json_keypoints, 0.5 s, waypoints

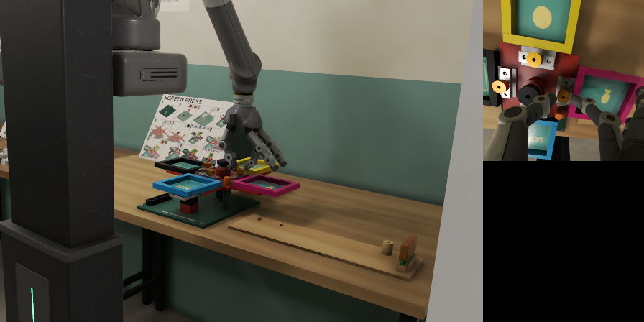R 539 46 940, 0 0 -100, 13 -99 0, 24, tips 0 -25 176, 30 125 157, 0 23 178, -30 125 157. Base. Camera -595 -775 1267, 79 57 -22, 59 -80 5
{"arm": {"points": [538.5, 46.5, 1059.6, 535.8, 67.8, 939.5, 541.7, 24.2, 939.7], "thumb": [0.0, -24.7, 176.1], "index": [30.3, 124.5, 156.6], "middle": [0.0, 22.6, 178.0], "ring": [-30.3, 125.1, 156.6]}, "base": [0.0, 0.0, 0.000]}

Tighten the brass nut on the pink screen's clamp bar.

{"arm": {"points": [540.7, 48.0, 1059.7, 519.8, 55.3, 939.7, 561.5, 41.1, 939.7], "thumb": [0.0, -25.2, 175.9], "middle": [0.0, 23.0, 178.1], "ring": [-30.3, 124.5, 157.0]}}
